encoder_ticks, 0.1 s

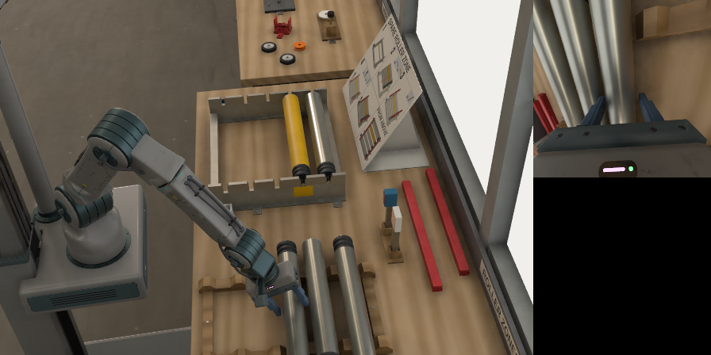R joints 54 33 22 115 4 14 52, 513 -278 45, 39 -3 -92, -92 7 -39, 60. Torso joints 513. Base. Camera 409 -1333 1367, 5 75 -66, 99 -13 -7
2666,2422,2297,3357,2099,2213,2644,60,513,0,0,2048

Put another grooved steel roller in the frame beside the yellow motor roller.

2660,2433,2292,3352,2097,2205,2644,60,513,0,0,2048
